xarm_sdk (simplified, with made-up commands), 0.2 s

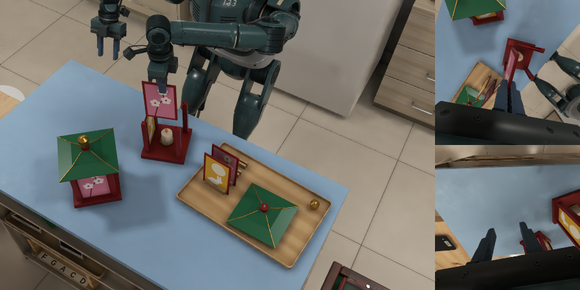R 386 -261 207, 33 9 -94, -24 97 0, 46. L 511 79 343, 0 0 -100, -92 -40 0, 3. Base. Camera 1278 724 1355, -53 -31 -79, -54 84 3
right.set_servo_cartesian([386.3, -261.1, 206.8, 179.9, 20.2, -165.9])
right.set_gripper_position(355)
left.set_servo_cartesian([511.0, 79.1, 343.3, -180.0, 0.3, -66.6])
left.set_gripper_position(26)
base.move(0.0, 0.0, 0.0)

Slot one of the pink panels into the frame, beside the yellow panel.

right.set_servo_cartesian([386.2, -260.8, 207.2, 179.9, 20.2, -165.8])
left.set_servo_cartesian([513.2, 74.8, 322.8, -179.9, 0.1, -66.8])
left.set_gripper_position(3)
base.move(-0.2, 0.2, 0.0)
